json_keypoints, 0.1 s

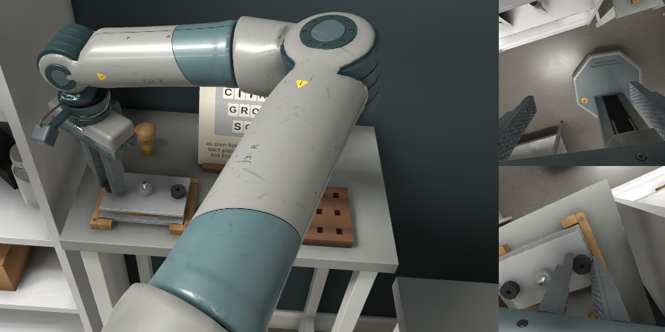R 543 -30 954, 7 -3 -100, 40 92 0, 23. L 331 162 1233, 0 0 -100, 0 -100 0, 128. Camera 6 -332 1611, 69 9 -72, 19 -98 6
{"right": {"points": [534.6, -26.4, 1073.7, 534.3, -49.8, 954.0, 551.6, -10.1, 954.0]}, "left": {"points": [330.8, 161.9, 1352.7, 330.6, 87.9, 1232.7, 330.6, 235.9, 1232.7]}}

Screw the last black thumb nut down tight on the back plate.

{"right": {"points": [538.6, -21.6, 1073.0, 534.4, -34.6, 953.4, 551.7, -24.6, 953.4]}, "left": {"points": [330.9, 162.0, 1352.9, 330.9, 88.0, 1232.9, 330.6, 236.0, 1232.8]}}
